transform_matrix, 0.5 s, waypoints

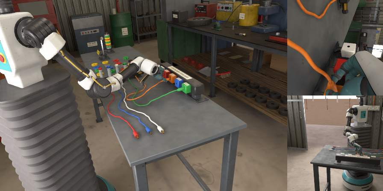R 619 -370 933, 62 -41 -67, 56 83 0, 4, tips 16 32 123, 16 59 125, 7 45 63, -10 43 56, -22 42 51. Base. Camera -476 -1048 1474, 70 55 -44, 58 -81 -9
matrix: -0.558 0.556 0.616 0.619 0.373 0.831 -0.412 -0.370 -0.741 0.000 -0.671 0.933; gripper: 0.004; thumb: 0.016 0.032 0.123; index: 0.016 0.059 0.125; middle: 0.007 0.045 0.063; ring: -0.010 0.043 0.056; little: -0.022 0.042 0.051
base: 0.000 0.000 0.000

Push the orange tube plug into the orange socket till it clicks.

matrix: -0.572 0.514 0.639 0.630 0.342 0.858 -0.384 -0.382 -0.746 -0.001 -0.666 0.938; gripper: 0.000; thumb: 0.019 0.068 0.106; index: 0.023 0.025 0.106; ring: -0.010 0.042 0.056
